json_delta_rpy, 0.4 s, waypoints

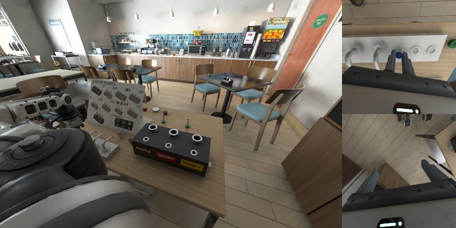R 311 -256 445, 0 0 -100, 0 100 0, 110. L 47 711 59, 0 0 -100, -22 97 0, 16. Base. Head 48 32. Camera 100 66 478, 57 63 -54, 74 -67 0

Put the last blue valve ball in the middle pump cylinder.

{"right": {"position": {"x": 0.1, "y": 0.3, "z": 0.0}}, "left": {"position": {"x": 27.8, "y": -29.1, "z": 56.7}, "rotation": {"roll": -0.1, "pitch": 0.4, "yaw": -0.4}, "grip": 0.00}, "base": {"forward": 0.1, "left": 0.0, "turn_left": 0.0}, "head": {"pan": -0.1, "tilt": 0.0}}
